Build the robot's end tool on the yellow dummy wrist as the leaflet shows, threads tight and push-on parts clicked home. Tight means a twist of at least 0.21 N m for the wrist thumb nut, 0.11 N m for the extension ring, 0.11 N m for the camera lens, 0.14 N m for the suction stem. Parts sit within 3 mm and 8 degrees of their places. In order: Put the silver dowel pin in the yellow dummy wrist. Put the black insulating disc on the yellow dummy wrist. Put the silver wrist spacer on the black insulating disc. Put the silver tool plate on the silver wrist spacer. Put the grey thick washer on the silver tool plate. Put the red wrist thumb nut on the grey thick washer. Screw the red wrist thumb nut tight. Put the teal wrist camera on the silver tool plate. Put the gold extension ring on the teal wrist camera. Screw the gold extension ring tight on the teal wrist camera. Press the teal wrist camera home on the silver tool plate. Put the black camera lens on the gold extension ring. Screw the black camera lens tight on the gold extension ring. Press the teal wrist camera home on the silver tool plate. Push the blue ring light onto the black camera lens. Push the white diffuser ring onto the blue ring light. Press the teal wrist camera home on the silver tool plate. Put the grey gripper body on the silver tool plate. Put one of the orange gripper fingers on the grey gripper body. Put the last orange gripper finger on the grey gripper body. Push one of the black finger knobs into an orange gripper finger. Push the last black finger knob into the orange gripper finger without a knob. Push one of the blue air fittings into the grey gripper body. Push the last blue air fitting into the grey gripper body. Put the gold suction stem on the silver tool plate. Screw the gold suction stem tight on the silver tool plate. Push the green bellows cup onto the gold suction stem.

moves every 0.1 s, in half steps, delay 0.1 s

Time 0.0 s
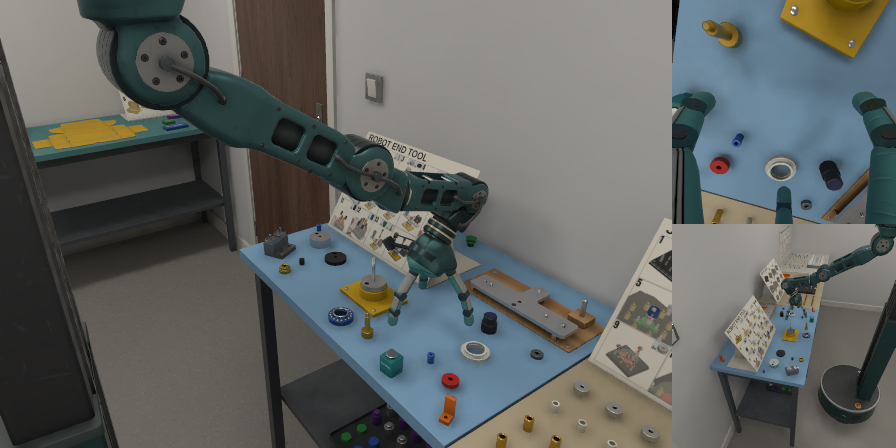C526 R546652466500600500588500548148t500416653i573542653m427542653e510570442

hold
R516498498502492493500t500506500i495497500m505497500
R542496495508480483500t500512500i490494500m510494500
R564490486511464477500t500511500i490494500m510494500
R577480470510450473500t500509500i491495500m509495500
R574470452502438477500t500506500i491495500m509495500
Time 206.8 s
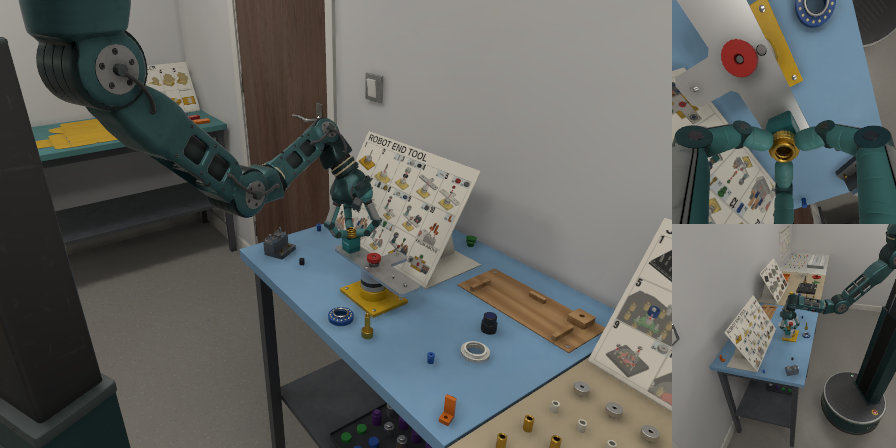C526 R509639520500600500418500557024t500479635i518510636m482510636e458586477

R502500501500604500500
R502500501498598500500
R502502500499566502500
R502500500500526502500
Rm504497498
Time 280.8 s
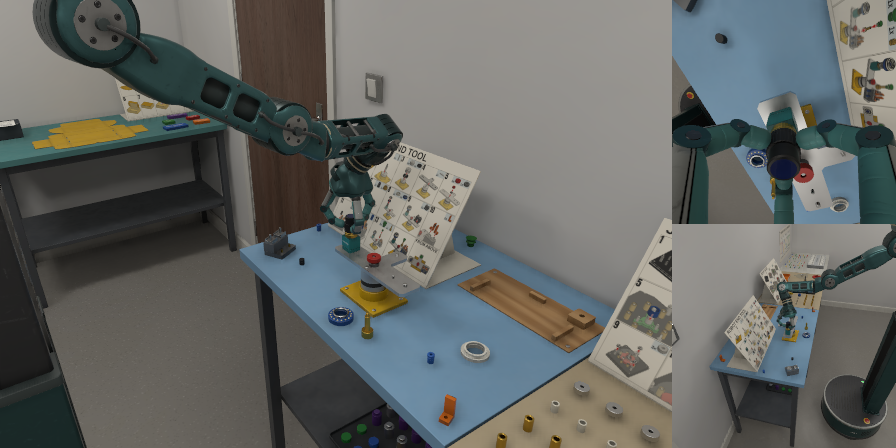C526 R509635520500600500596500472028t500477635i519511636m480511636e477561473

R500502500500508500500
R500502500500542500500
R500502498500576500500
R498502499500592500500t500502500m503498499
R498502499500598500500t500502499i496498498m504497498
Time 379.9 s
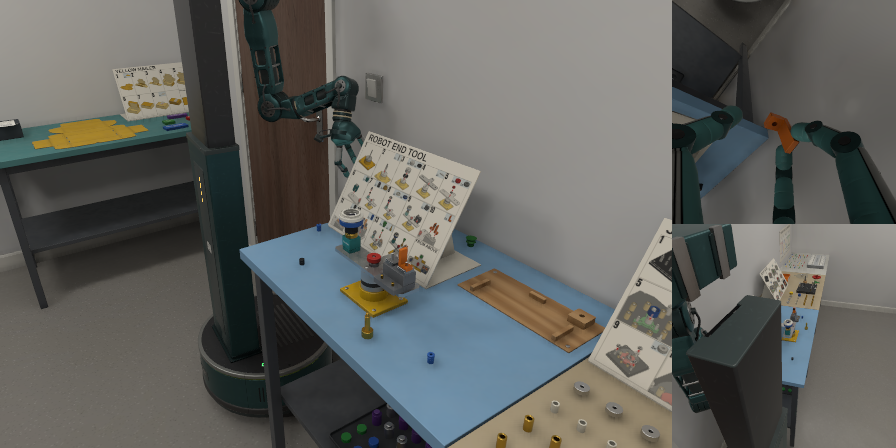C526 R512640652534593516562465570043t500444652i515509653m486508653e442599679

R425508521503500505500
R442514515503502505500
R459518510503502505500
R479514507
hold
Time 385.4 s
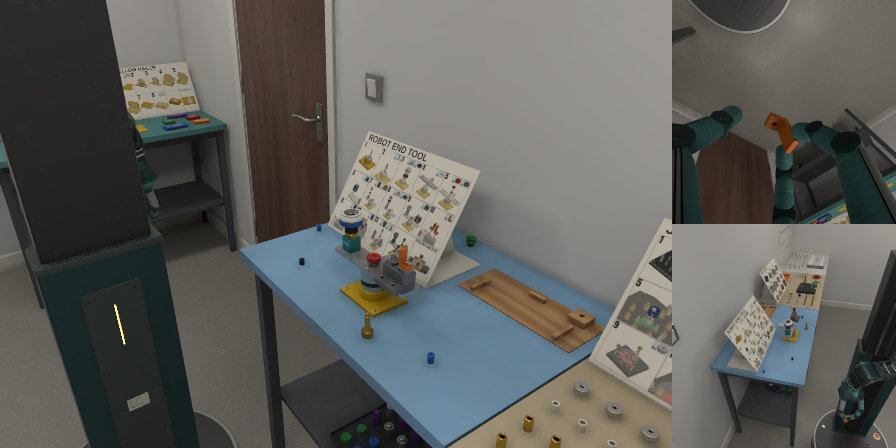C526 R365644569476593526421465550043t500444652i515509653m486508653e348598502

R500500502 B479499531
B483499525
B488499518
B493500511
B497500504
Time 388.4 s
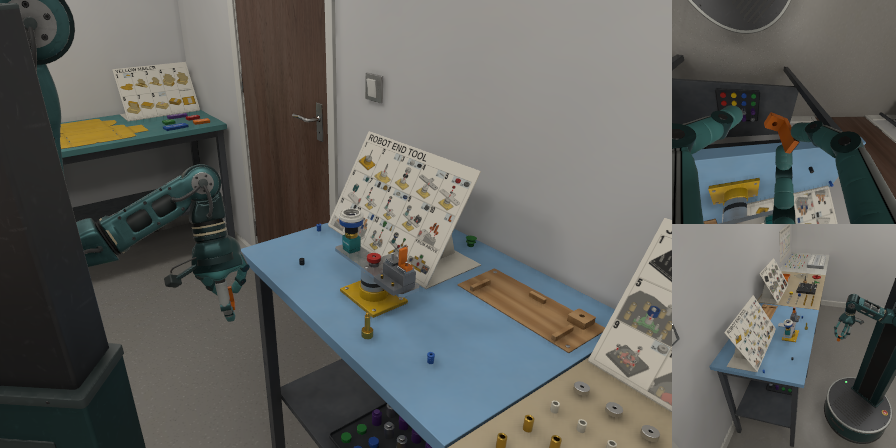C526 R447644468502593536479466592043t500444652i515509653m486508653e387598430

B500501459
R501500496 B500501451
B500501443
B500501436
B500501431
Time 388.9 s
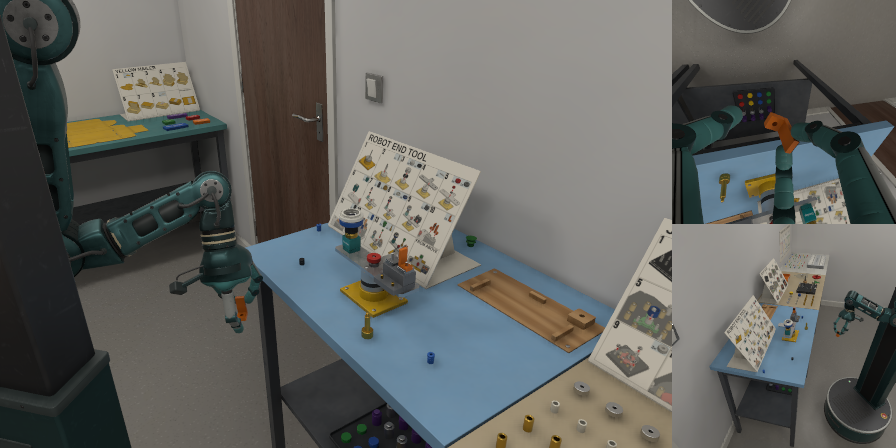C526 R456644455510593534500465594043t500444652i515509653m486508653e389598432

B500501426
B501501423
R500500498500502500500 B501501421
B500501420
B500501421
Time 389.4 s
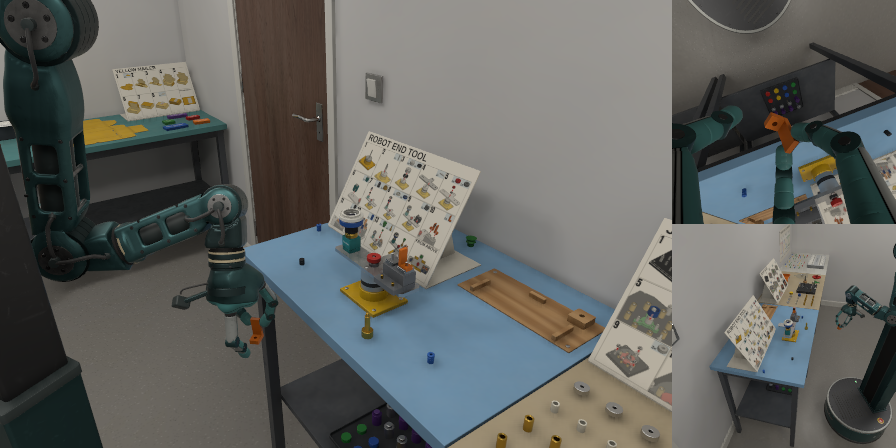C526 R465644436519593530528466590043t500444652i515509653m486508653e393598433

B501501425
B501502429
B501502433
B501502439
B501502448
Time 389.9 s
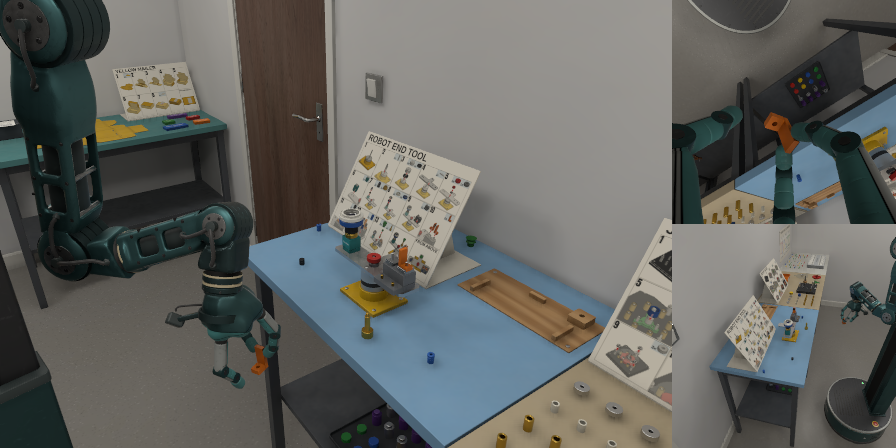C526 R467644418526593524549466580043t500444652i515509653m486508653e398598433

B501502457
B501502466
R500498502 B501502476
B501502487
R500500502500498500500
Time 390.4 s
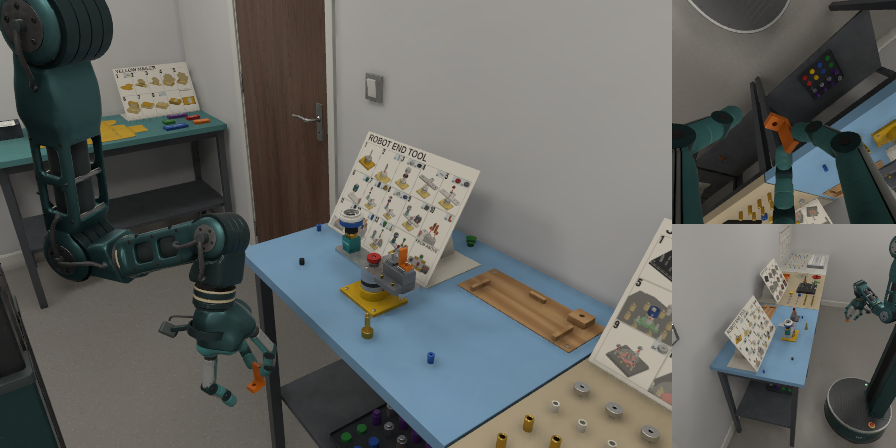C526 R467644411529593521557465575043t500444652i515509653m486508653e400598433

hold
hold
hold
R524486504497504495500 B500500500
R550472508495508487500
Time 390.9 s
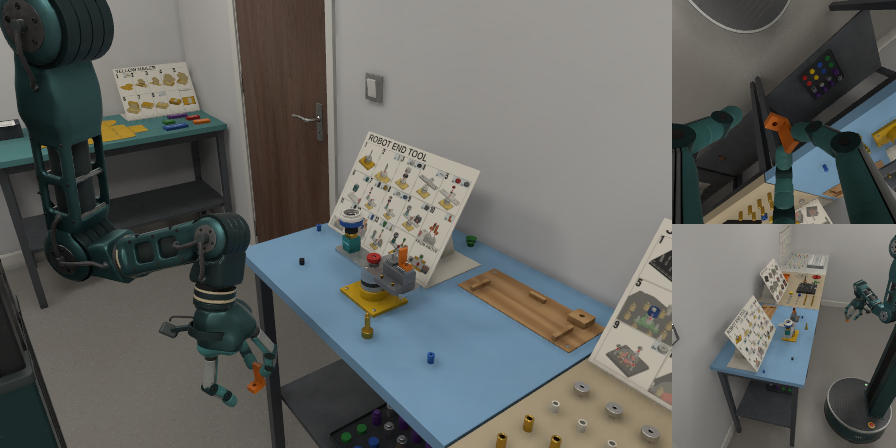C526 R469643412530593520557465575043t500444652i515509653m486508653e400598432

R576466516493510479500
R592464522496514474500
R599462531499516473500
R596462537503518472500
R594464544510520473500
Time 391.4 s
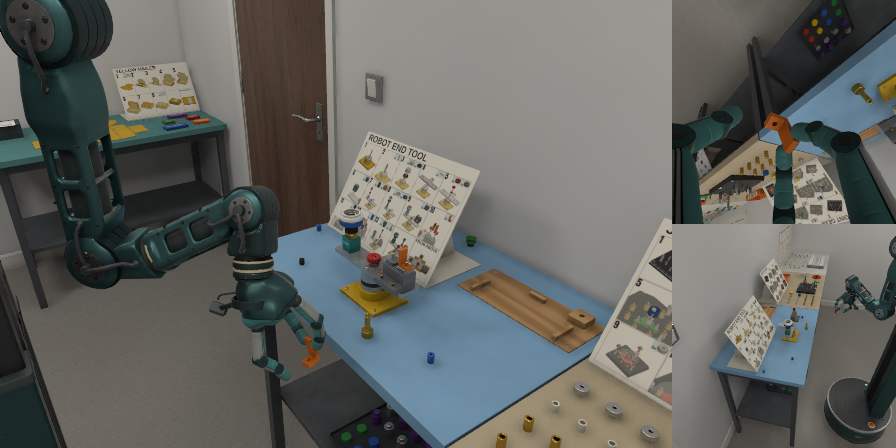C526 R496632420555583512558453567043t500444652i515509653m486508653e412599428

R591464551514522474500
R587462556521524476500
R582462564526526479500
R578466571532532481500
R573466576540536486500
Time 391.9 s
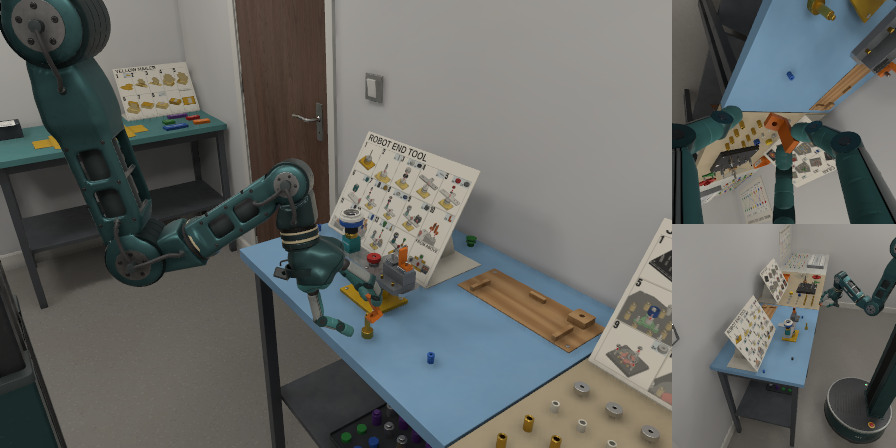C526 R518623435571569511560431542043t500444652i515509653m486508653e427598430

R564468583546540493500
R558472589551544499500
R546478591552548509500
R533482591552548520500
R521484590549550529500
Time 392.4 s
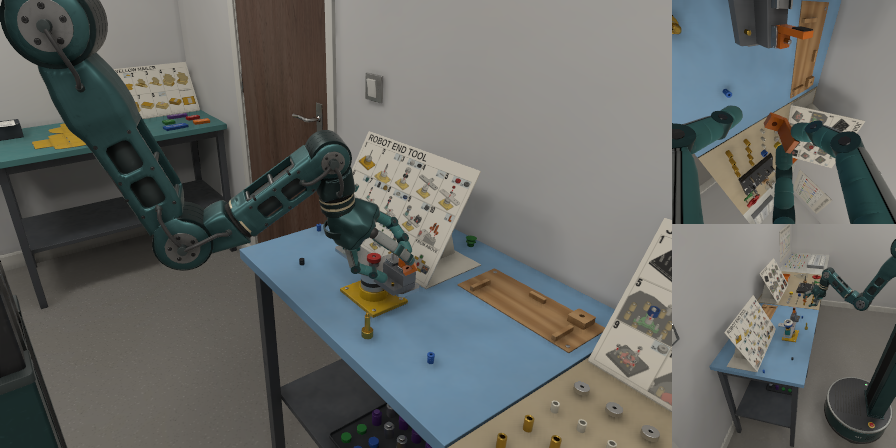C526 R532616459574567509567428481043t500444652i515509653m486508653e444593436

R514488587542550535500
R507490585531552542500
R502490580520554546500
R495494569504554548500
R492500556491550548500
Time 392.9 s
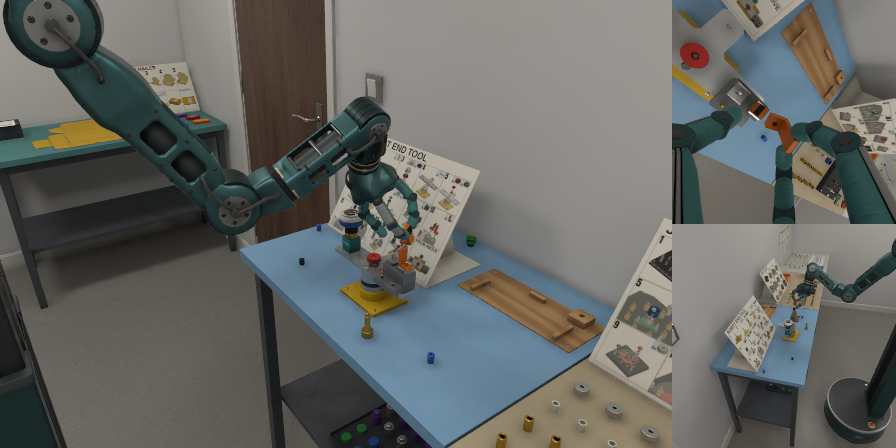C526 R533614480545589495565464433043t500444652i515509653m486508654e462581448

R487512538481544540500
R486526524477534531500
R491536515486522516500
R501538510495512503500
R503526505
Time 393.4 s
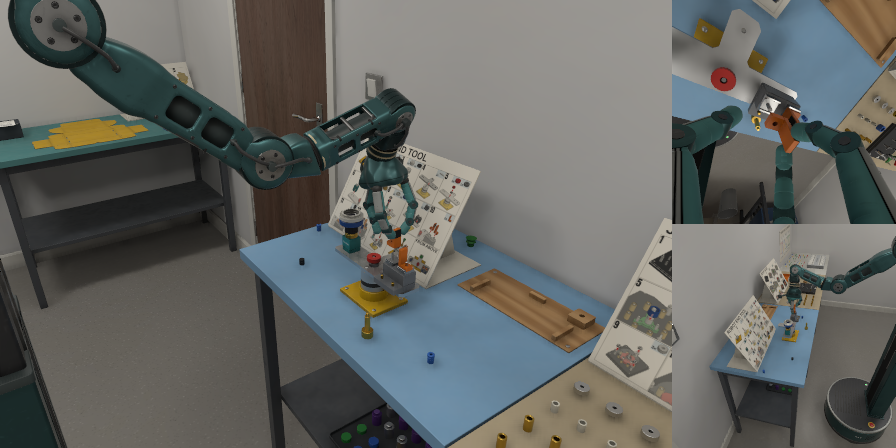C526 R530622487519594473551467421043t500444652i515509653m486508654e470570458

R502508501502500500500
hold
hold
R500502500
R500504502499500504500
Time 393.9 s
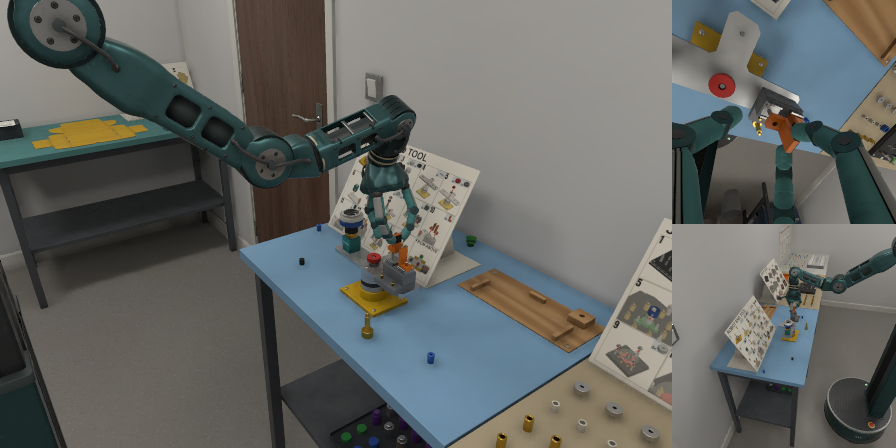C526 R531622487519595474552468421043t500444652i515509653m486508654e470570458

R502506501498500509500
R502508501
R500510500
R500510500
R500510500
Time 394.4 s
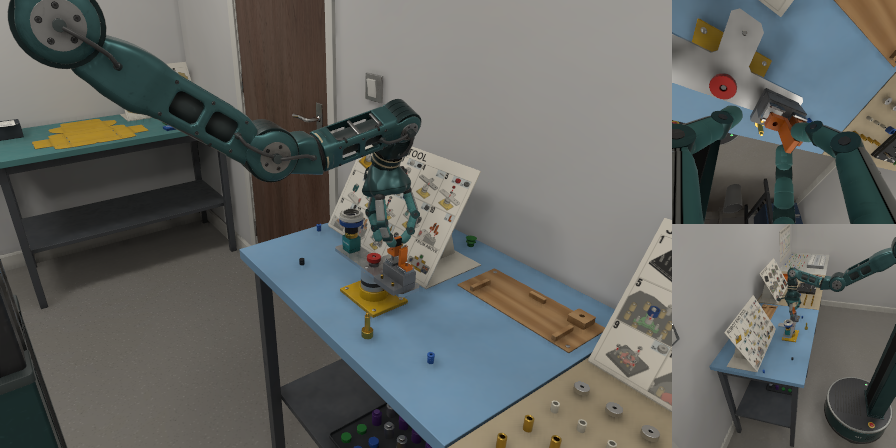C526 R531625487515595473553469421043t500444652i515509653m486508654e472567459

R500510500
R500510500
R500510500
R500510500
R500510500
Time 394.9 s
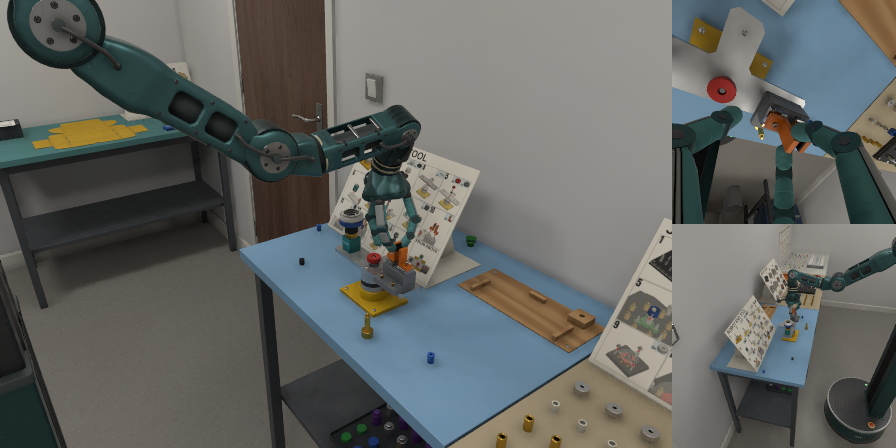C526 R531628487516595473553469421043t500444652i515509653m486508654e472567459

R500508500
R500504500
hold
hold
Ri509505500m491505500
Ri508504499m492504499
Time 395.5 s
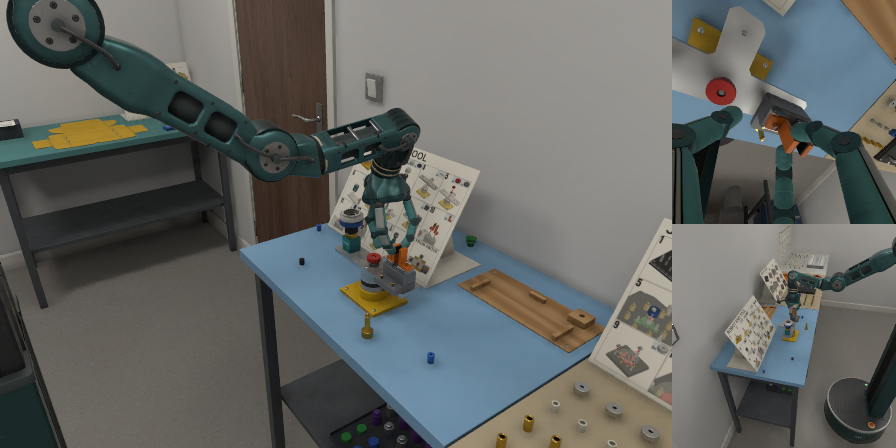C526 R531628487516595473553469421045t500444652i516509653m485509653e472567459

R500502500i508504498m492504498
Ri506503500m494503500
Ri501501501m498501500
Rm500500501
Ri498499500
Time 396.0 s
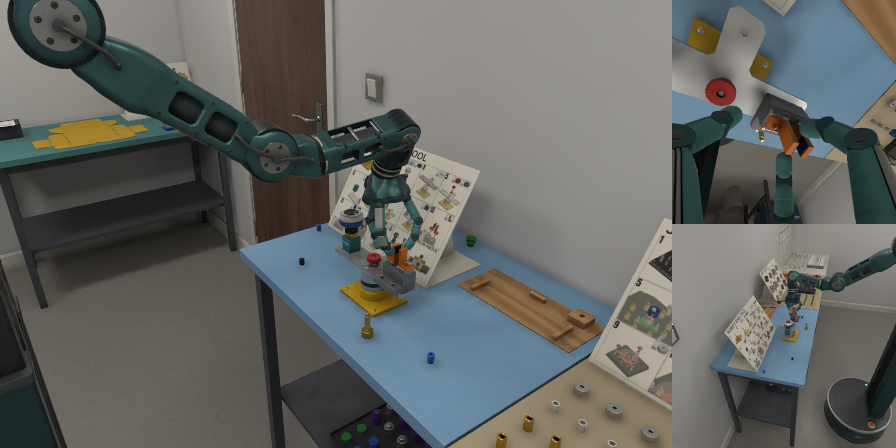C526 R531629487516595473553469421056t500444652i523513653m477513653e472568459

hold
hold
R500474500
R499448502
R490430511502504500500
R477426522504510499500
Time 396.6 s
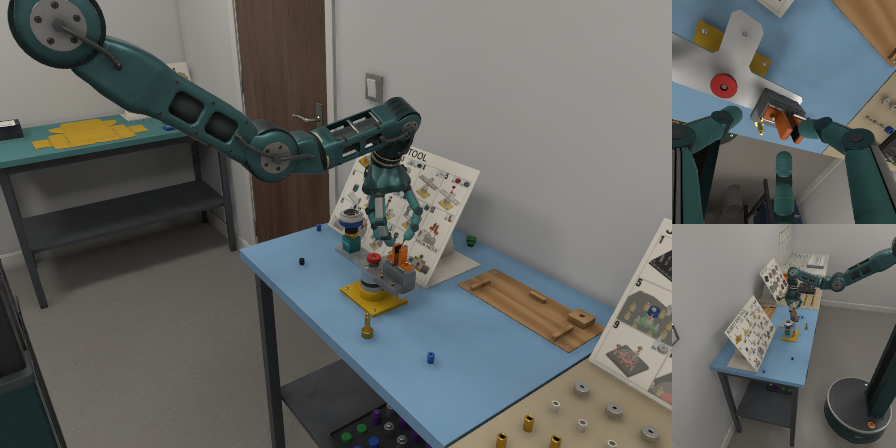C526 R530619488516595474552469420055t500444652i523513652m478513653e472568459

R457444544508520500500
R439470561512528499500
R431490571512530499500
R431500571513532501500
R431506571515532500500
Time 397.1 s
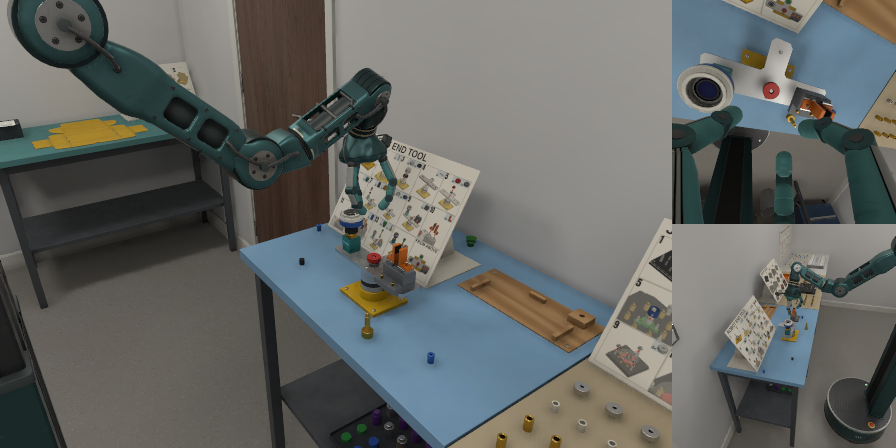C526 R513611506510598481528479406055t500444652i523513652m478513653e463574463

R433510571515532500500
R433514569513532501500
R433516569513532503500
R433524569513530503500
R435532568513530503500
